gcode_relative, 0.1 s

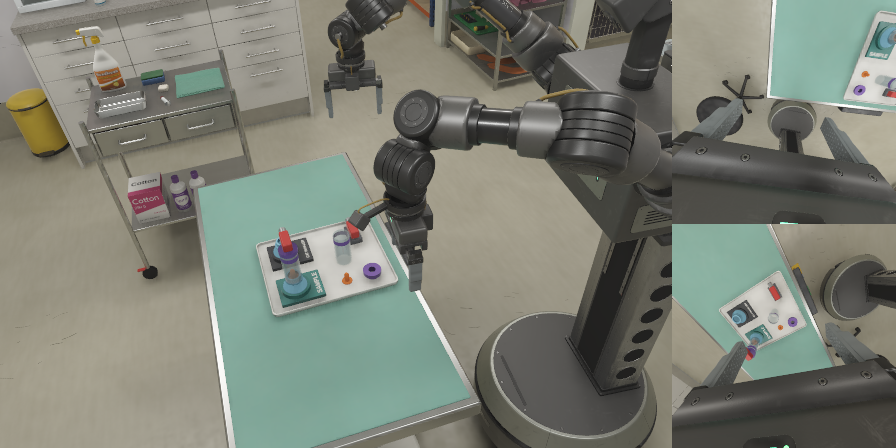R 577 -297 452, 0 0 -100, -98 18 0, 110. L 590 229 437, 0 0 -100, 0 -100 0, 110. Base. Camera 767 909 1154, -7 -75 -66, -98 17 -9

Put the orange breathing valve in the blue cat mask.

T2 G91 G1 X-0.2 Y0.7 Z0.4
M100 (base) 5.7 0.1 3.3
